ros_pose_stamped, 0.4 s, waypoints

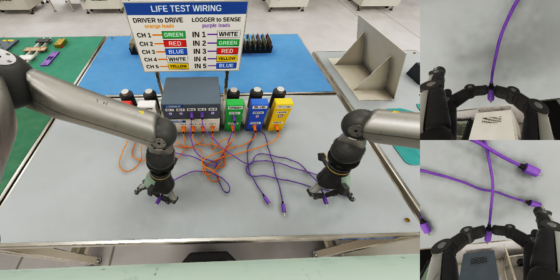R 352 -410 45, -20 -12 -97, 9 -99 11, 7, tips 0 -15 129, 23 83 143, 0 10 130, -23 85 143. L 368 163 44, -13 20 -97, -48 -87 -11, 7, tips 0 15 129, 23 -85 142, 0 -10 130, -23 -80 144. Base. Head -2 53. Camera 129 -4 694, 60 -2 -80, -3 -100 0
right_pose: {position: {x: 0.3522, y: -0.4101, z: 0.0450}, orientation: {x: 0.992, y: 0.037, z: -0.105, w: 0.057}}
right_gripper: {position: 0.0073}
right_thumb: {thumb_x: 0.0000, thumb_y: -0.0152, thumb_z: 0.1287}
right_index: {index_x: 0.0230, index_y: 0.0827, index_z: 0.1428}
right_middle: {middle_x: 0.0000, middle_y: 0.0098, middle_z: 0.1305}
right_ring: {ring_x: -0.0230, ring_y: 0.0849, ring_z: 0.1426}
left_pose: {position: {x: 0.3682, y: 0.1632, z: 0.0437}, orientation: {x: -0.963, y: 0.242, z: 0.089, w: 0.080}}
left_gripper: {position: 0.0073}
left_thumb: {thumb_x: 0.0000, thumb_y: 0.0151, thumb_z: 0.1285}
left_index: {index_x: 0.0230, index_y: -0.0848, index_z: 0.1424}
left_middle: {middle_x: 0.0000, middle_y: -0.0099, middle_z: 0.1303}
left_ring: {ring_x: -0.0230, ring_y: -0.0804, ring_z: 0.1441}
base: {forward: 0.0000, left: 0.0000, turn_left: 0.000}
head: {pan: -0.033, tilt: 0.927}

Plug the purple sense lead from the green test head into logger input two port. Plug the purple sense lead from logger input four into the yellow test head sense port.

right_pose: {position: {x: 0.3533, y: -0.4104, z: 0.0480}, orientation: {x: 0.992, y: 0.037, z: -0.106, w: 0.057}}
right_gripper: {position: 0.0000}
right_thumb: {thumb_x: 0.0000, thumb_y: -0.0116, thumb_z: 0.1270}
right_index: {index_x: 0.0230, index_y: 0.0799, index_z: 0.1442}
right_middle: {middle_x: 0.0000, middle_y: 0.0048, middle_z: 0.1279}
right_ring: {ring_x: -0.0230, ring_y: 0.0901, ring_z: 0.1396}
left_pose: {position: {x: 0.3681, y: 0.1633, z: 0.0471}, orientation: {x: -0.963, y: 0.242, z: 0.090, w: 0.080}}
left_gripper: {position: 0.0000}
left_thumb: {thumb_x: 0.0000, thumb_y: 0.0127, thumb_z: 0.1273}
left_index: {index_x: 0.0230, index_y: -0.0896, index_z: 0.1396}
left_middle: {middle_x: 0.0000, middle_y: -0.0055, middle_z: 0.1279}
left_ring: {ring_x: -0.0230, ring_y: -0.0804, ring_z: 0.1442}
base: {forward: 0.0001, left: 0.0000, turn_left: 0.000}
